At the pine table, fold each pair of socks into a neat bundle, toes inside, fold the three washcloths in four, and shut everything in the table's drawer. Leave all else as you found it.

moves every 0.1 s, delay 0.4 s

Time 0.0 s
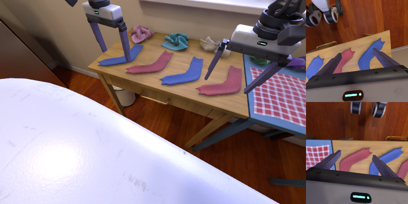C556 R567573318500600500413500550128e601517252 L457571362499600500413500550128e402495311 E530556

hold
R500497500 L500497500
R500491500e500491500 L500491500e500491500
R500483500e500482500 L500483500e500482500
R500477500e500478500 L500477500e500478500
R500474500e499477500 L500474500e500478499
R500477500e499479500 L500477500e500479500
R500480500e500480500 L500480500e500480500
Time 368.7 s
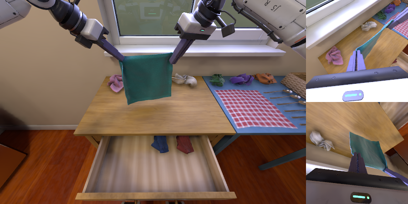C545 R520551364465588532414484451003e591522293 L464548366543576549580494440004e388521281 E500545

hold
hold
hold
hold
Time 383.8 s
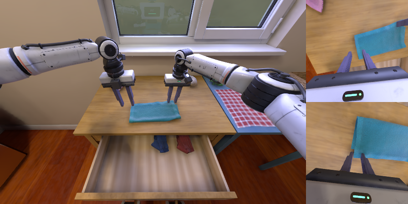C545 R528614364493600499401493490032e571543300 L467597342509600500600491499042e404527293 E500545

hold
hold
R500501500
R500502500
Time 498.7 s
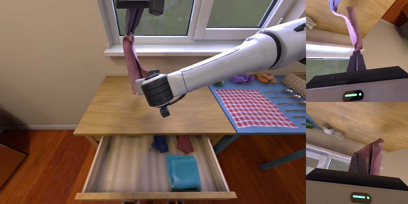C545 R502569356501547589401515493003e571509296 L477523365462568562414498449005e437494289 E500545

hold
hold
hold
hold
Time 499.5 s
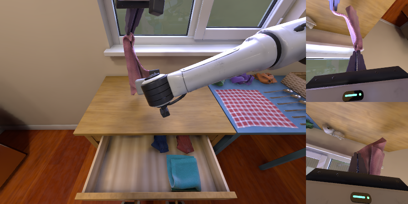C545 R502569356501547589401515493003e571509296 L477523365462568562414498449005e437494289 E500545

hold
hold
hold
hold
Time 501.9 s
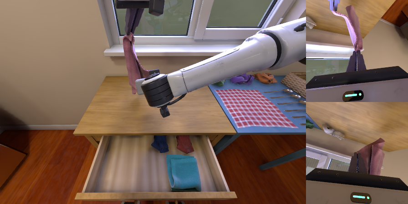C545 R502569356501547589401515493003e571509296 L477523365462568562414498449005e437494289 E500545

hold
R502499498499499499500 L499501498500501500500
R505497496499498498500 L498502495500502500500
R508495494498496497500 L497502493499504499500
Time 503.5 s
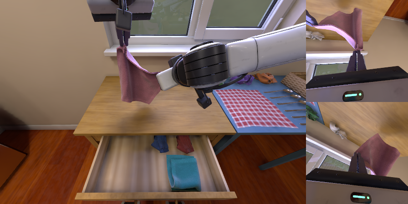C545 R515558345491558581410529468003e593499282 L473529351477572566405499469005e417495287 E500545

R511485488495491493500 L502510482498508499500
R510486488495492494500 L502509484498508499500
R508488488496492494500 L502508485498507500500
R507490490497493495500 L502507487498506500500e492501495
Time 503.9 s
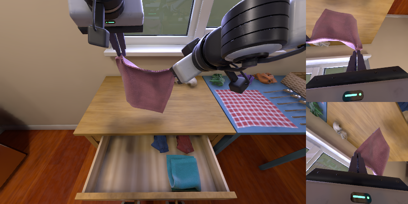C545 R522551339486565574419536453003e604496273 L472535343487574566402499482005e408499285 E500545

R506491492497495496500 L502506488498505500500
R505493494498496496500 L502504491499504500500
R503495496498497497500 L501503494499503500500
R502497498 L500502497
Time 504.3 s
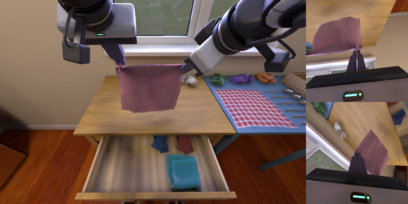C545 R526544334483572568430539441003e609495267 L472539335496576565400500494005e402501283 E500545

hold
hold
hold
L499500500500500500500
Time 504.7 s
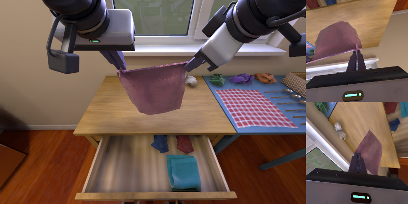C545 R528541331483575564436541435003e611495264 L473540331500577564400500500005e400502282 E500545

hold
hold
hold
hold
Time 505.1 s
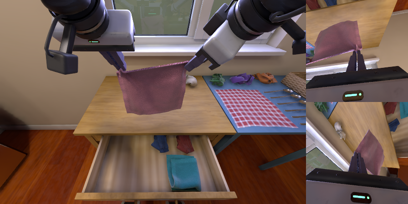C545 R528541331483575563436540435003e611495264 L474541331500577564400500500005e400502282 E500545

R500500500
hold
hold
hold
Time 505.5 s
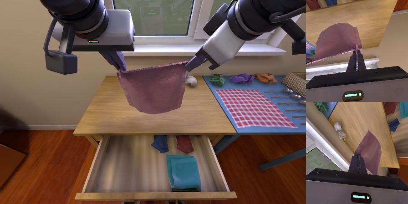C545 R528541331483575563436540435003e611495264 L473541331501577564400500501005e400502282 E500545

hold
hold
hold
hold
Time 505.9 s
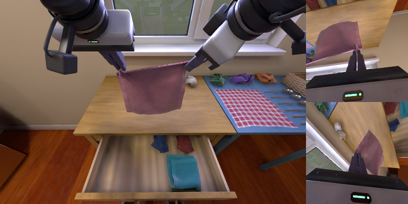C545 R528541331483575563436540435003e611495264 L473541331501577564400500500005e400502282 E500545

hold
hold
hold
hold
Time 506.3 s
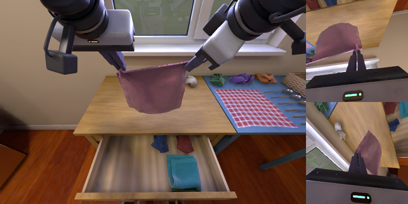C545 R528541331483575563436540435003e611495264 L473541331501577564400500500005e400502282 E500545

hold
hold
hold
hold
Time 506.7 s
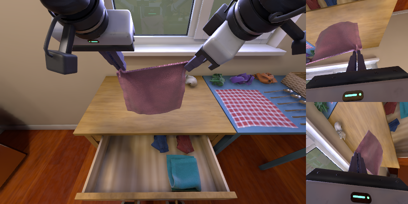C545 R528541331483575563436540435003e611495264 L473541331501577564400500500005e400502282 E500545

hold
hold
hold
hold
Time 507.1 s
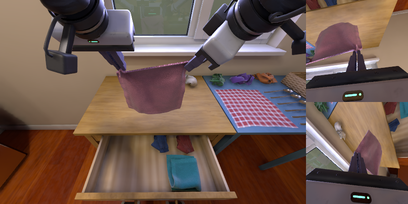C545 R528541331483575563436540435003e611495264 L473541331501577564400500500005e400502282 E500545

hold
hold
hold
hold
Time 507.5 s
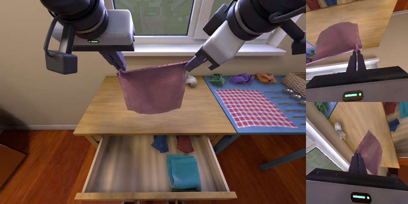C545 R528541331483575563436540435003e611495264 L473541331501577564400500500005e400502282 E500545

hold
hold
hold
hold
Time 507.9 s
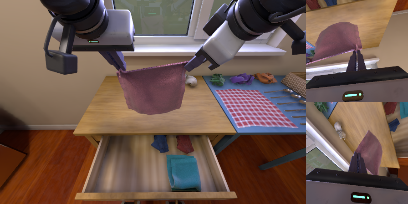C545 R528541331483575563436540435003e611495264 L473541331501577564400500500005e400502282 E500545

hold
hold
hold
hold
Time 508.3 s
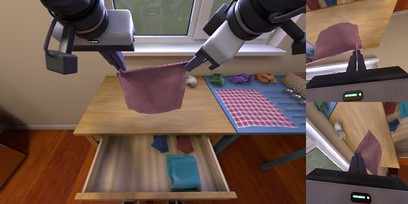C545 R528541331483575563436540435003e611495264 L473541331501577564400500500005e400502282 E500545

hold
hold
hold
hold
hold
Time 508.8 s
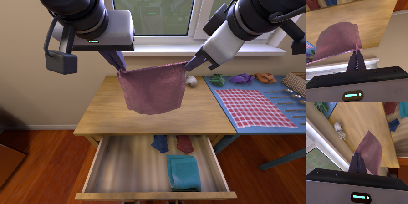C545 R528541331483575563436540435003e611495264 L473541331501577564400500500005e400502282 E500545

hold
R501501495499500500500 L500501495499500500500
R501502490 L500502490
R501503488498501500500 L499502487498500500500
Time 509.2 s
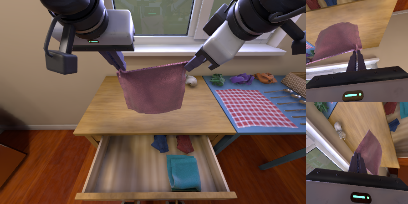C545 R528541331483575563436540435003e611495264 L473541331501577564400500500005e400502282 E500545

R500504487497501500500 L499503486
R500505486497501500500e501497496 L499504486497500501500
R501505485497501501500e502497494 L500504485497500501500
R501506484497501501500 L500504484497500500500
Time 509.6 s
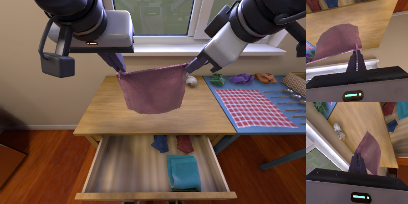C545 R528541328483576563436540434003e611495264 L473541328501578563400501500005e399502282 E500545

R500507483496501501500 L499506483497500500500
R500507483496501501500 L499507483497500501500
R501508482496501501500 L500507482496499501500
R501509480496502501500 L500507480496500500500
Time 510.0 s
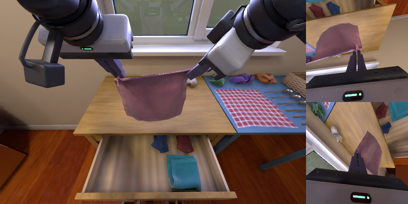C545 R528544322483578560434536434003e612494262 L473543322501580560400500501005e399501281 E500545

R500509479495502501500 L499508479496500500500
R500510478494502501500 L498511478495500501500
R501512477494503501500e501498495 L500512478494500501500
R501513481494503501500e501498497 L500514481494500500490e500499500
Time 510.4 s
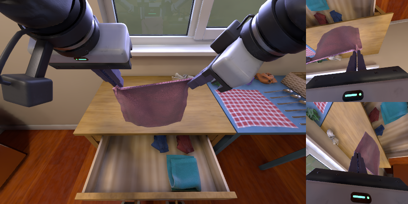C545 R528547314483581556433531433003e613495261 L473546314500583556400500500005e399501281 E500545

R500515487494502501500e501501501 L499516487495500500500
R500521495e501505504 L499521495
R501525501e500507507 L500525500
R501521504e500506507 L500521504
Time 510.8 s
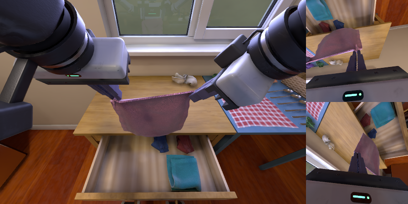C545 R528551305483585550430525433003e614494259 L473550305500586550400500500005e399500281 E500545

R500514507501500500500 L499514507
R501508513502499499500 L499508513502500501500
R501504519503499499500 L499504519504500500500
R501502525504499499500 L499503524503500500500
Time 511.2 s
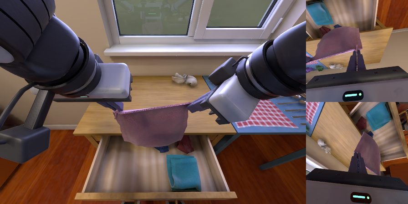C545 R528560303483587547429522433003e614496261 L474559303500588548400501500004e399503282 E500545

R501502528504499499500 L499502528503501501500
R501502531504499499500e497503507 L499502531504501501500
R501502531504499499500e497502507 L500502531504500500500
R501502529504499499500e497504507 L499502530504500500500
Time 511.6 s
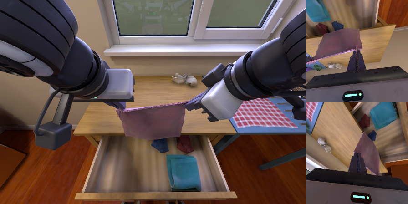C545 R528563309483585549430525433003e613498264 L473562310501586550400501500004e399506284 E500545

R501503527504498499500e497505507 L499503528504500501500
R501504526504498499500 L499504526504500500500
R501505525504499499500 L500506524504500500500
R501508524504499499500 L499508523504500500500
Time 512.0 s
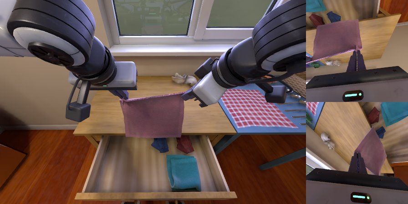C545 R528564322483583554432530433003e612499267 L474563322500584554400501500004e398509285 E500545

R501508523504499499500 L499508524504500501500
R501508523504499499500 L500508523503500501500e501504503
R501509522504499498500 L500509522503500500500e501503502
R501509521504499499500 L499509521504501500500e502508503
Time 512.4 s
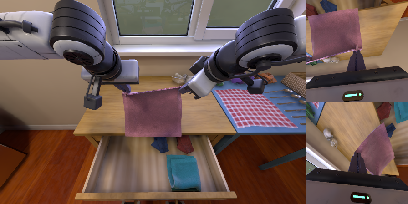C545 R528566333483580558434534433003e611502270 L474565333500581559400501500004e399512286 E500545

R500509521504499499500 L499509520e501508503
R500509520 L499509520502500500500
R501510519 L500509519
R501510518 L500510518
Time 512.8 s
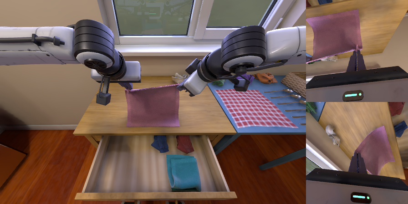C545 R528570343483577562436539434003e609504274 L474569343500578562400500500004e400515288 E500545

R501510516 L499510517
R501509515 L499510516
R501510515 L500510515
R501510515e494502506 L500510514
